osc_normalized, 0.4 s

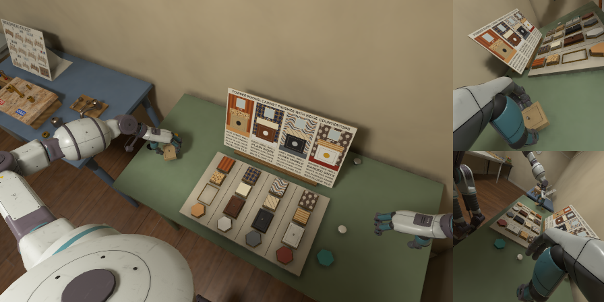R 567 -441 202, -1 -1 -100, 7 100 -1, 70, tips 22 12 153, 34 103 155, 9 103 154. L 569 504 64, 1 1 -100, -65 76 0, 52, tips 22 -21 153, 34 -93 154, 9 -93 154. Base. Camera 160 -197 1143, 41 35 -84, 49 -86 -13

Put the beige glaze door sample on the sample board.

[0.000, 0.000, 0.000, 0.000, 0.000, 0.000, -0.19, 0.000, 0.000, 0.000, 0.000, 0.000, 0.000, 0.000, 0.000, 0.000, -0.163, -0.461, 0.084, -0.004, 0.004, -0.305, 0.38, -0.006, 0.023, 0.010, 0.002, -0.014, 0.005, 0.005, -0.008, 0.006, 0.000, 0.000, 0.000]
